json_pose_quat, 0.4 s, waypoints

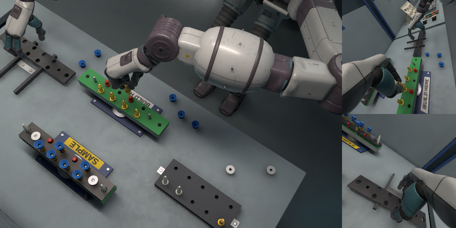R 790 -416 79, 0 0 -100, 100 5 0, 71, tips 22 12 154, 30 104 155, 6 104 155. L 738 -3 172, 1 1 -100, -69 72 0, 0, tips 21 -45 153, 24 -72 155, 9 -56 78. Base. Camera 1088 429 1058, -36 -27 -89, -63 78 2
{"right": {"position": [0.790, -0.416, 0.079], "rotation": [0.000, -0.690, -0.723, 0.002], "gripper": 0.071, "thumb": [0.022, 0.012, 0.154], "index": [0.030, 0.104, 0.155], "middle": [0.006, 0.104, 0.155]}, "left": {"position": [0.738, -0.003, 0.172], "rotation": [0.008, -0.373, 0.928, 0.004], "gripper": 0.000, "thumb": [0.021, -0.045, 0.153], "index": [0.024, -0.072, 0.155], "middle": [0.009, -0.056, 0.078]}, "base": [0.000, 0.000, 0.000]}

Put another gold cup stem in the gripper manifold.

{"right": {"position": [0.790, -0.416, 0.078], "middle": [0.006, 0.103, 0.155]}, "left": {"position": [0.730, -0.050, 0.131], "rotation": [0.010, -0.378, 0.926, 0.000], "thumb": [0.024, -0.059, 0.149], "index": [0.026, -0.058, 0.150]}}
